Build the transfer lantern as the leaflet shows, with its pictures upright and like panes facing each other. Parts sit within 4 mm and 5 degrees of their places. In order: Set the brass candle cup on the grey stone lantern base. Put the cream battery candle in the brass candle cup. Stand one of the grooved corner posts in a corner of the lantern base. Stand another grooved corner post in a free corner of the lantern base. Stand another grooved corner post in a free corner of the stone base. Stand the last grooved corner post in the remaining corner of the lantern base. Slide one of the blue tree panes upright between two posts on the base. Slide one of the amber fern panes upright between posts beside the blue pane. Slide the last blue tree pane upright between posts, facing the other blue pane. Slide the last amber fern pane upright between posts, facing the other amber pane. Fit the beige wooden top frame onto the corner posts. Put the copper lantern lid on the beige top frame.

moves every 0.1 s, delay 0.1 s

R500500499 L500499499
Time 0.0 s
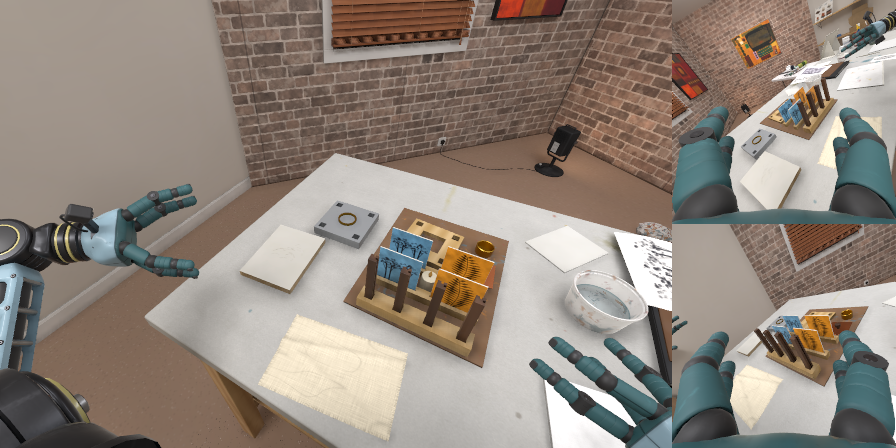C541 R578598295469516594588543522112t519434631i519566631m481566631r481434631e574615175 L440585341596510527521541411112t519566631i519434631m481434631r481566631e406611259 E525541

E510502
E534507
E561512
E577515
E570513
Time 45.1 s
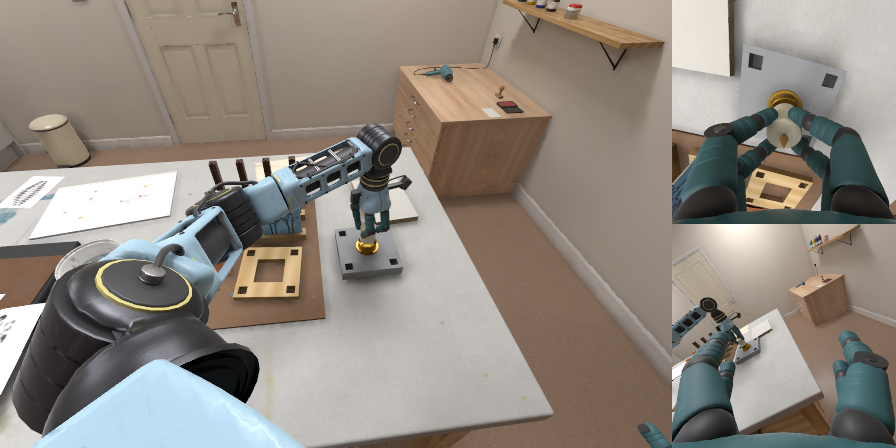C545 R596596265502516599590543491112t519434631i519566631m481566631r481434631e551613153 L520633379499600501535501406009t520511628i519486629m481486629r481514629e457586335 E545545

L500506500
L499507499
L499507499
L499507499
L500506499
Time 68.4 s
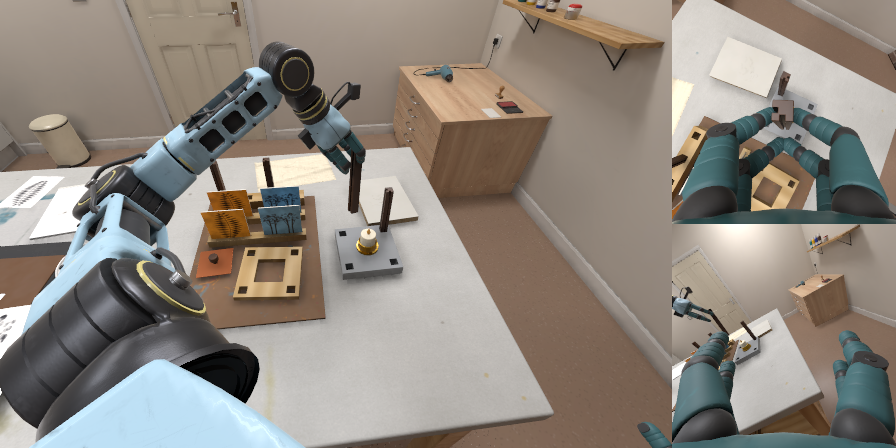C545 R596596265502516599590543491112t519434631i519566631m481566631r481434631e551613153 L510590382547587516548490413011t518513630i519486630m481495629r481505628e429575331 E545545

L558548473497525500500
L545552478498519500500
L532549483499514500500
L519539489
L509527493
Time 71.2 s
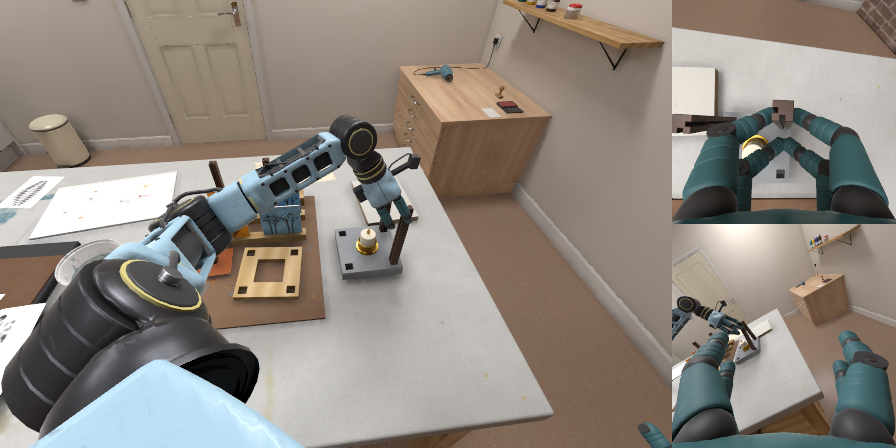C545 R596596265502516599590543491112t519434631i519566631m481566631r481434631e551613153 L534618370548588499517489402011t518513630i519486630m481495629r481505628e444588332 E545545

L502501503
L503501503
L503501503
L503500502
L501500501501500500500
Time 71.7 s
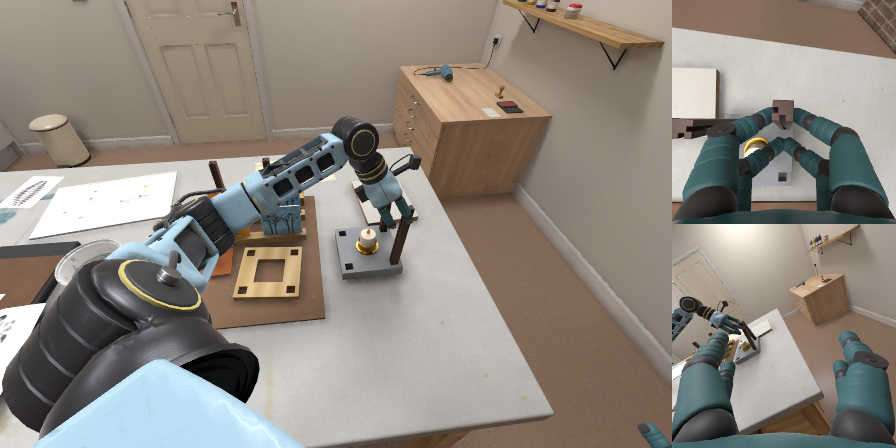C545 R596596265502516599590543491112t519434631i519566631m481566631r481434631e551613153 L535619371548588499517489402011t518513630i519486630m481495629r481505628e446589332 E545545

L498501498503500499500
L496501495505500497500
L494501493506500496500
L494501492506500496500
L494501493505500496500
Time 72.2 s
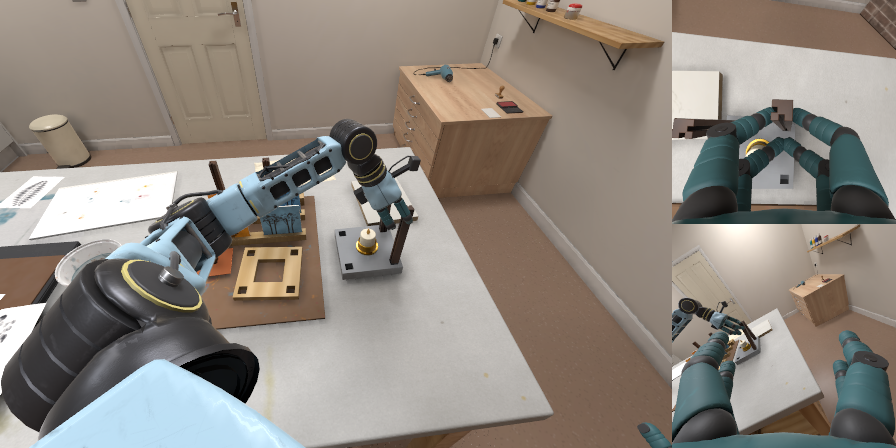C545 R596596265502516599590543491112t519434631i519566631m481566631r481434631e551613153 L534619371550587502517493402011t519513630i519486630m481495629r481505628e443589331 E545545

L495502493505500496500t500480491i500535477
L495502493505500496500
L495503492505500496500
L495503493505500496500
L495503493504500497500
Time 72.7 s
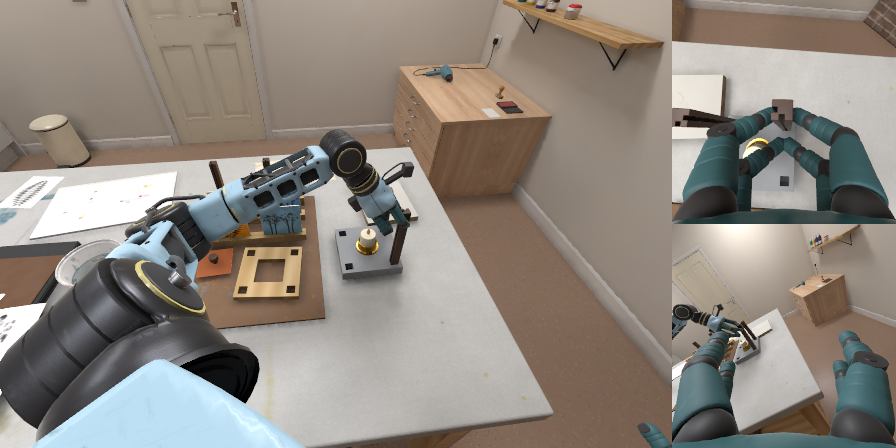C545 R596596265502516599590543491112t519434631i519566631m481566631r481434631e551613154 L532619368554583508517499401011t519513630i519486630m481495629r481505628e436589329 E545545

L496503494503500498500
L496504494
L497506496
L498506497
L499507498
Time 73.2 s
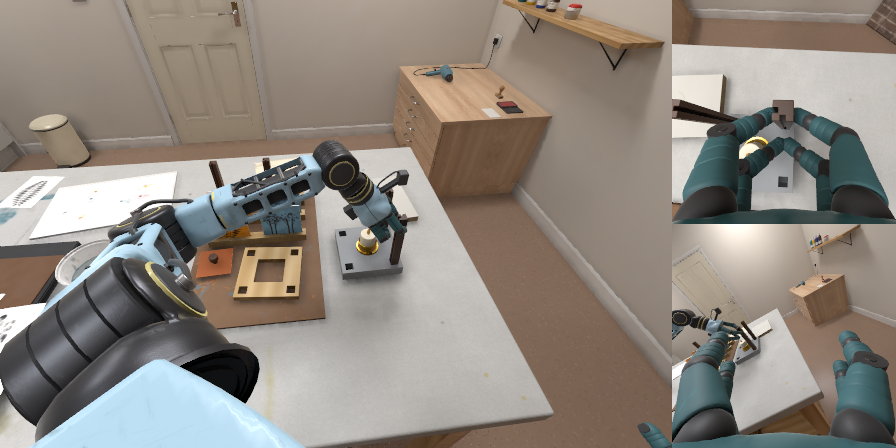C545 R596596265502516599590543491112t519434631i519566631m481566631r481434631e551613153 L531621366557582512517502401011t519513630i519486630m481495629r481505628e432588327 E545545

L500506499
L500506499
L500504499
hold
hold
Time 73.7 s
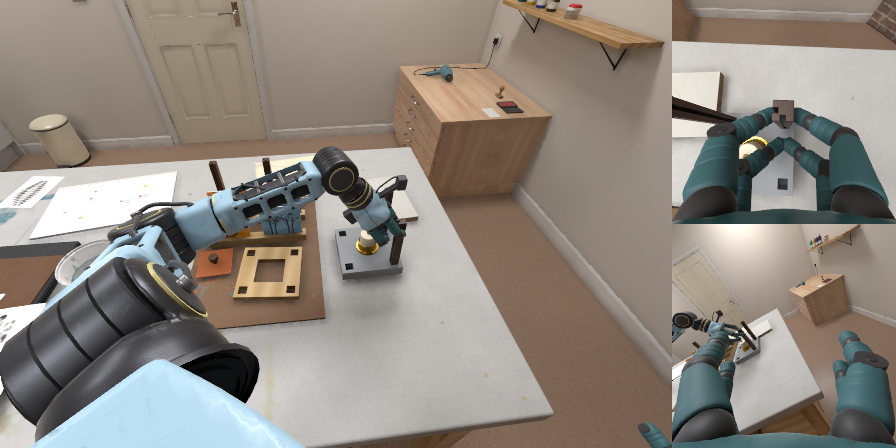C545 R596596265502516599590543491112t519434631i519566631m481566631r481434631e551613153 L531624366557582512517502401011t519513630i519486630m481495629r481505628e432589326 E545545

Lt500482492i500532480m500525483r500475484
Lt500492497i500516493m500512494r500488494
Lt500501500i500499500m500499500r500501500
Lt500503500i500497500m500497500r500502500
Lt500504500i500495500m500496500r500504500
Lt500508500i500492500m500488501r500512501
Lt500508500m500487501r500513501
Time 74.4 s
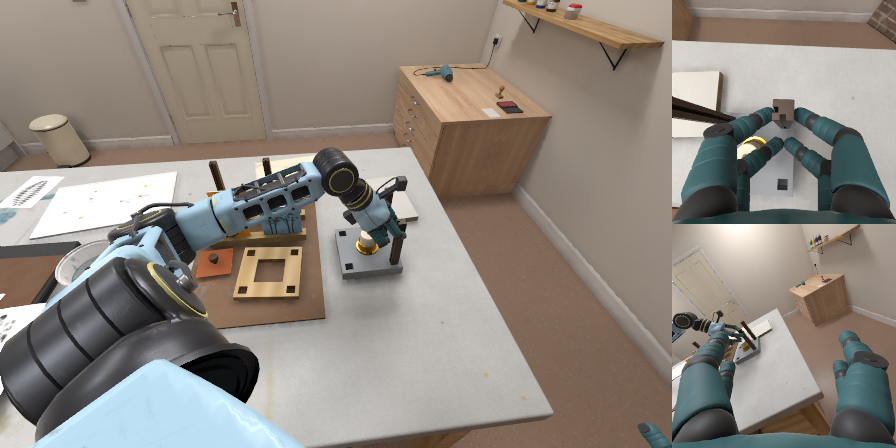C545 R596596265502516599590543491112t519434631i519566631m481566631r481434631e551613153 L531624366557582512517502401019t519517630i519482631m481492629r481508629e432589326 E545545

Lt500504501i500496501m500488502r500511502
Li500499500m500493501r500507501
L499495499m500496501
L499487499
L499474500
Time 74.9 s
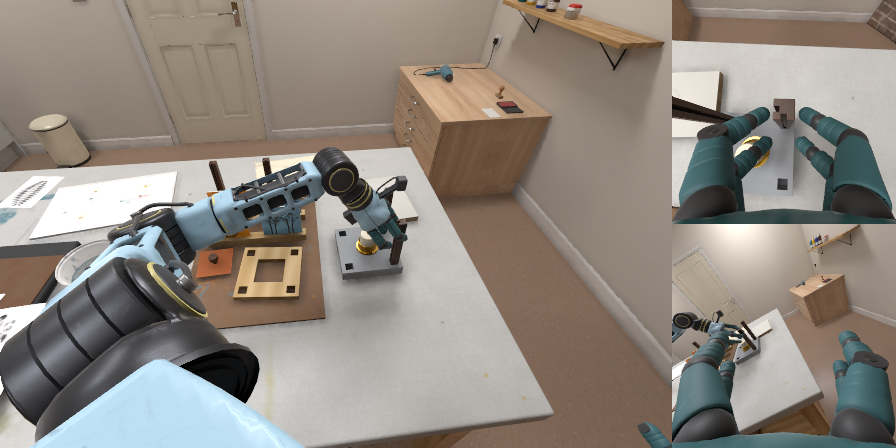C545 R596596265502516599590543491112t519434631i519566631m481566631r481434631e551613153 L531624366557582512517502401029t519523631i519478631m481479631r481521631e432589326 E545545

L498461501500499500500t500501500i500499500m500498500r500502500
L492458505500495501500
L484463510500491502500
L472475518499484504500
L460486527498478505500
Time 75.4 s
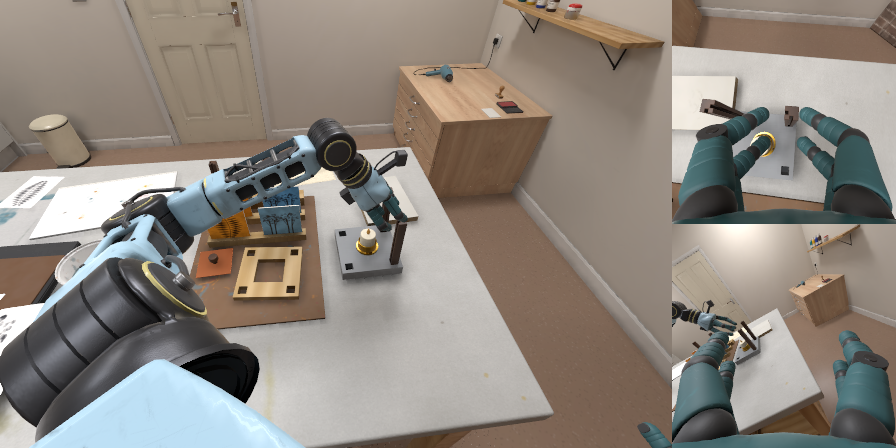C545 R596596265502516599590543491112t519434631i519566631m481566631r481434631e551613153 L528610369555582515523502403031t519524631i519477631m481477631r481523631e431585328 E545545

L448493536497471506500
L439497542496466507500
L434498546495463507500e479471496
L432499548494461508500
L431498549494461507500
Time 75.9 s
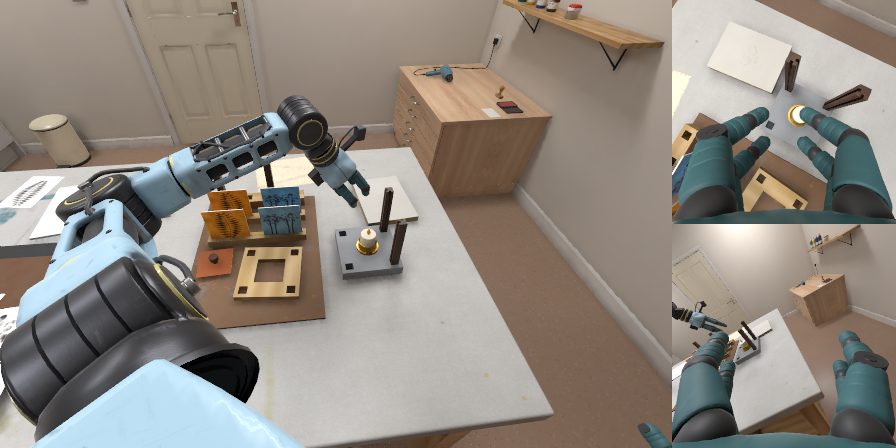C545 R596596265502516599590543491112t519434631i519566631m481566631r481434631e551613153 L506608384539587530560501420031t519524631i519477631m481476631r481523631e423575327 E545545

L431498550493460507500
L430498550493460506500
L430498550492460505500
L430499549492460504500
L432499548492461503500
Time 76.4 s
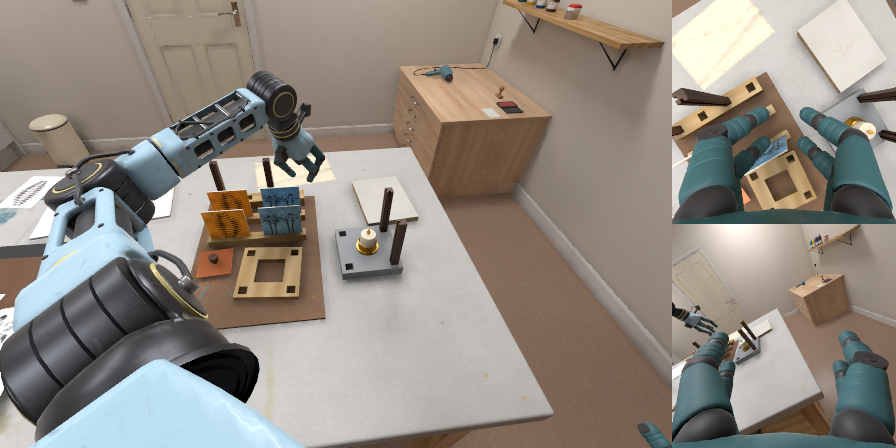C545 R596596265502516599590543491112t519434631i519566631m481566631r481434631e551613153 L478608405514593534593500463031t519524631i519477631m481476631r481523631e422570328 E545545

L440501542493465502500
L449502536494470502500
L462506526495478501500
L474509517497485501500
L485508509499491501500
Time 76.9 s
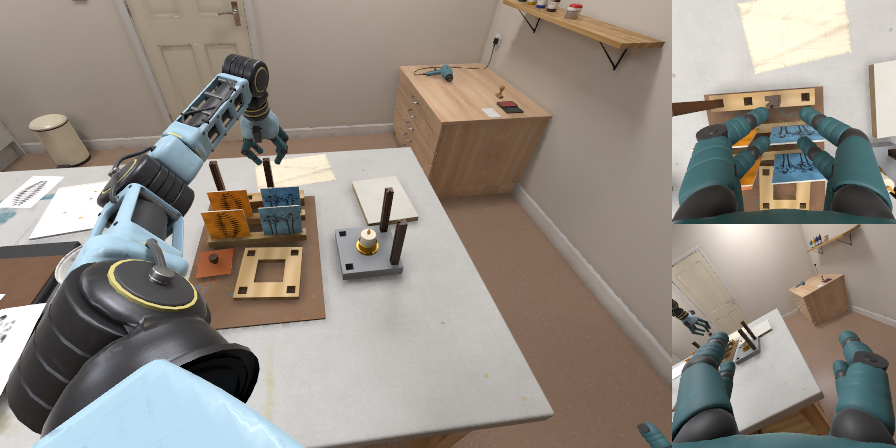C545 R596596265502516599590543491112t519434631i519566631m481566631r481434631e551613153 L456609421500596527600499505031t519524631i519477631m481476631r481523631e433572334 E545545

L493506504
hold
hold
hold
hold
hold
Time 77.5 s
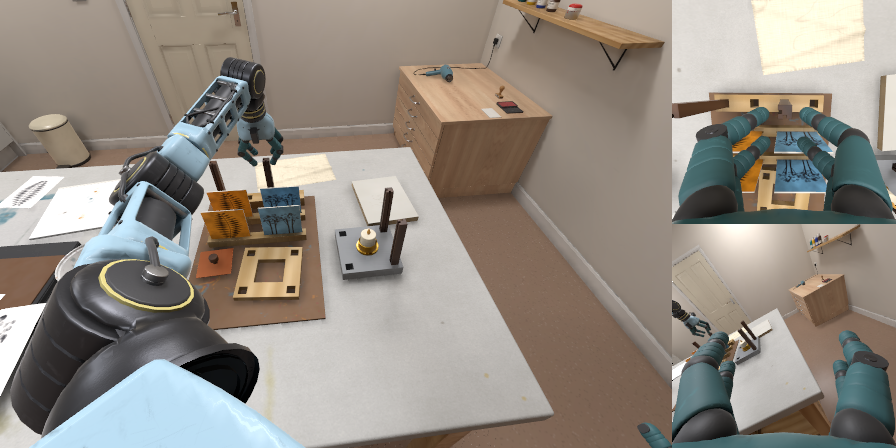C545 R596596265502516599590543491112t519434631i519566631m481566631r481434631e551613153 L453611423497597526599500511031t519524631i519477631m481476631r481523631e437572335 E545545

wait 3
L501503497500499500500
L501509497500498500500
L501520498
L500527498t500495500i500504500m500505500r500496500
L500528498500499500500
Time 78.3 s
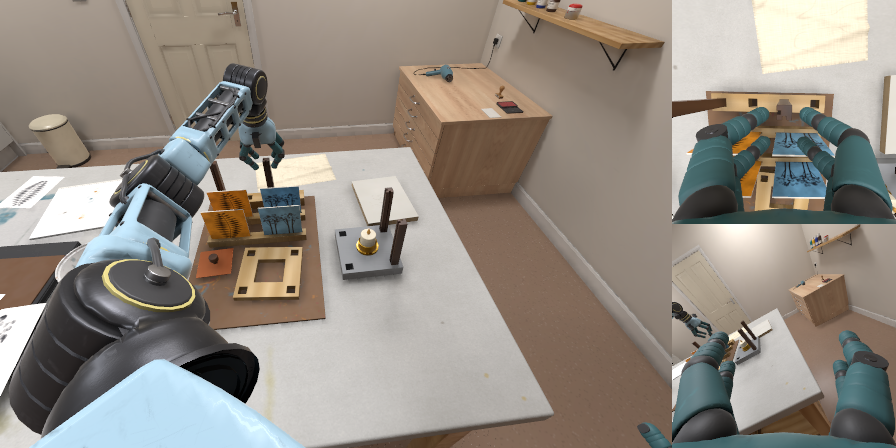C545 R596596265502516599590543491112t519434631i519566631m481566631r481434631e551613153 L454615423497597526599500512031t519524631i519477631m481476631r481523631e436573335 E545545

L500522498t500495500i500504500m500505500r500496500
Lt500494500i500504500m500505500r500496500
L500505498t500495500i500504500m500505500r500496500
Lt500494500i500504500m500505500r500496500
Lt500494500i500504500m500505500r500496500
